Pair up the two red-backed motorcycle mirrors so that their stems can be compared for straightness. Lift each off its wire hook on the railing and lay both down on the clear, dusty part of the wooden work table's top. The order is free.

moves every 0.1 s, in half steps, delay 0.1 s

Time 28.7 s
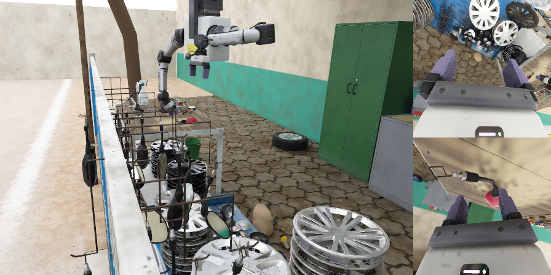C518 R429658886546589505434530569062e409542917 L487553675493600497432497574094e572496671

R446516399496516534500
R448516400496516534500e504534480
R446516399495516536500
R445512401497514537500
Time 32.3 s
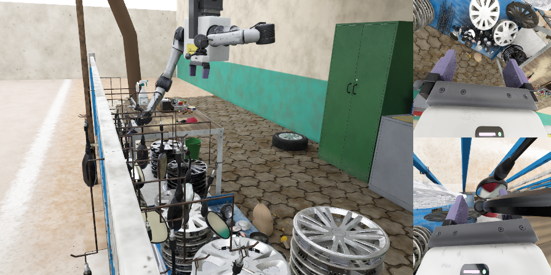C518 R357667780423564497464460585062e419586839 L487553675493600497432497574094e572496671

R500500500500500500460
R500500500500500500460
R500500500500500500460
R500500500500500500460
R500500500500500500460
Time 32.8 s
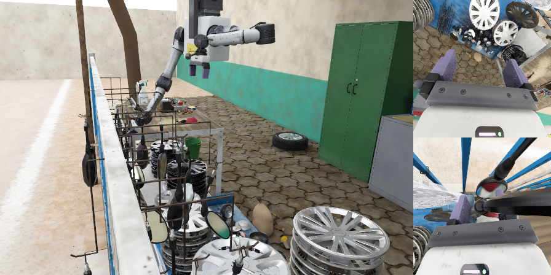C518 R357667780423564497464460585041e419586839 L487553675493600497432497574094e572496671

R500500500500500500460
R500500500500500500467
hold
hold
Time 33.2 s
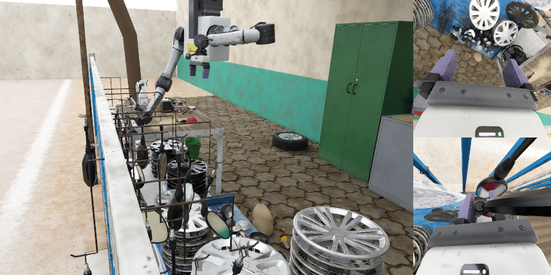C518 R357667780423564497464460585028e419586839 L487553675493600497432497574094e572496671

hold
R506496502
R511492504
R520486508
R526480510
R532476512e506504540
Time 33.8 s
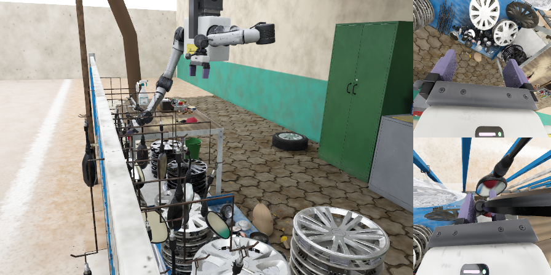C518 R360665781423564497464461585028e420587844 L487553675493600497432497574094e572496671

R536474513
R545464523496496499500
R559454533494490494500
R566446544490486491500
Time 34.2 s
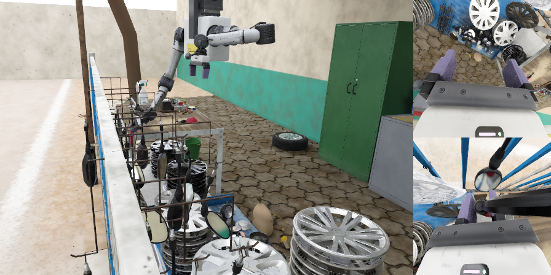C518 R369659784424565495462463585028e423587858 L487553675493600497432497574094e572496671

R563440545489482488500e501476609
R560434548492482487500e491466610
R553428552494480486500
R543424555494478486500
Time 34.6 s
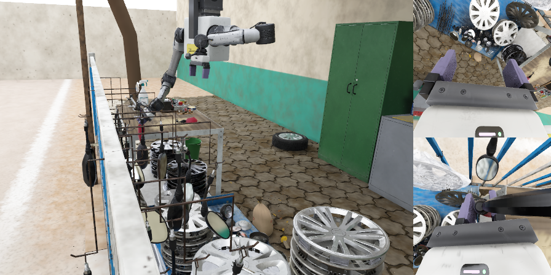C518 R382646794432571482449472582028e422581880 L487553675493600497432497574094e572496671

R536422559495478488500
R530426566499478491500
R526434565500480492500
R518450556502484494500
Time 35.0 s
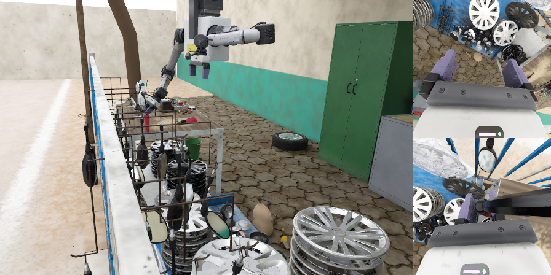C518 R390630807442576470435479573028e417567900 L487553675493600497432497574094e572496671

R511466539501490498500e477450541
R507484519500494500500
R500494506
hold
